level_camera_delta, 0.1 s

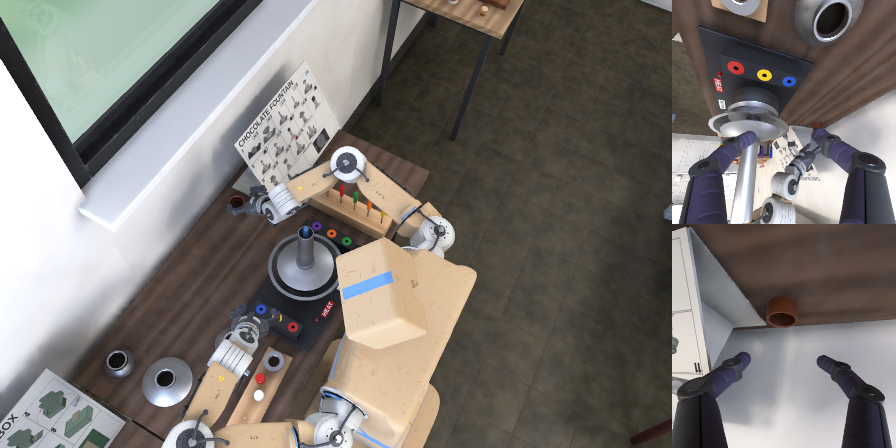R -222 1537 974, -55 63 54, -69 1 -72, 77, tips 0 -47 146, 0 46 146. L -136 1446 562, 9 73 68, -99 0 13, 65, tips 0 41 146, 0 -40 147. Base. Camera 1647, 4 87 50, 100 -5 0

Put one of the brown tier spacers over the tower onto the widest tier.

R493539503502511503501t500500500i500500500 L464501456498496501501 B500500500
